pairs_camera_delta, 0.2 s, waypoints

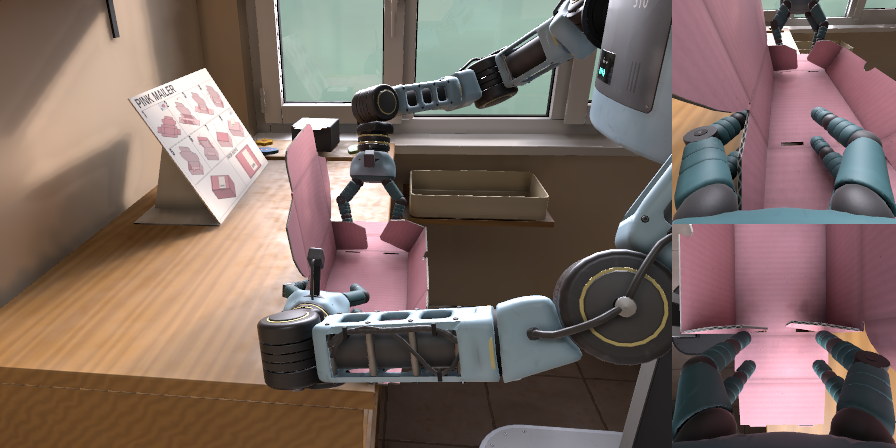R 65 1 949, -3 100 1, -99 -4 14, 66, tips 18 -42 131, 19 41 131, -19 41 130, -19 -41 131. L -9 111 751, 17 -8 98, 98 6 -16, 55, tips 18 36 131, 19 -36 131, -19 -36 131, -19 39 131. Base. Camera 1181, -3 -91 -41

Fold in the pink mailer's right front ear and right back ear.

R: position x=+1 y=-14 z=+19 rotation rx=-5.4 ry=-0.2 rz=+0.7 grip=+4 thumb thumb_x=+0 thumb_y=-1 thumb_z=+0 index index_x=+0 index_y=+2 index_z=+0 middle middle_x=+0 middle_y=+2 middle_z=+0 ring ring_x=+0 ring_y=-2 ring_z=+0 | L: position x=+2 y=+9 z=+7 rotation rx=-0.1 ry=-1.1 rz=+1.7 grip=-15 thumb thumb_x=+0 thumb_y=+0 thumb_z=+0 index index_x=+0 index_y=+8 index_z=-1 middle middle_x=+0 middle_y=+0 middle_z=+0 ring ring_x=+0 ring_y=-4 ring_z=+1 | base forward=+0 left=+0 turn_left=+0.0
